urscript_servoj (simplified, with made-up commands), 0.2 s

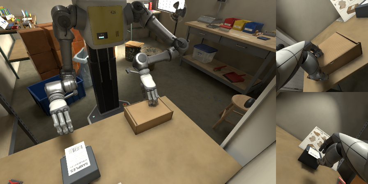R joints -9 9 7 124 13 -35 -1, 566 -385 118, 69 -2 -72, 72 -3 69, 26, tips 15 29 135, 25 71 135, 7 72 135, -12 72 132. L joints 52 38 -84 124 8 -87 95, 545 43 83, 13 0 -99, -99 9 -13, 71, tips 11 -7 134, 25 -94 135, 7 -95 135, -11 -95 131. Torso joints 785. Base. Camera 1011 -331 618, -65 43 -63, 53 85 3
right: servoj([-0.1586, 0.1644, 0.1190, 2.1687, 0.2251, -0.6195, -0.0161])
right: rq_move(191)
right: set_thumb([0.015, 0.029, 0.135])
right: set_index([0.025, 0.071, 0.135])
right: set_middle([0.007, 0.072, 0.135])
right: set_ring([-0.012, 0.072, 0.132])
left: servoj([0.9052, 0.6708, -1.4726, 2.1584, 0.1482, -1.5268, 1.6553])
left: rq_move(81)
left: set_thumb([0.011, -0.007, 0.134])
left: set_index([0.025, -0.094, 0.135])
left: set_middle([0.007, -0.095, 0.135])
left: set_ring([-0.011, -0.095, 0.131])
set_torso([0.785])
set_base([0.000, 0.000, 0.0000])

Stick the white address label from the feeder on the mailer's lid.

right: servoj([-0.1908, 0.1561, 0.0921, 2.0369, 0.2732, -0.3176, -0.0846])
right: set_thumb([0.015, 0.029, 0.134])
right: set_index([0.025, 0.072, 0.135])
right: set_ring([-0.012, 0.073, 0.132])
left: servoj([0.9031, 0.6706, -1.4717, 2.1536, 0.1582, -1.5212, 1.6550])
left: rq_move(89)
left: set_thumb([0.012, -0.007, 0.134])
left: set_middle([0.006, -0.088, 0.136])
set_base([0.000, 0.000, -0.0003])
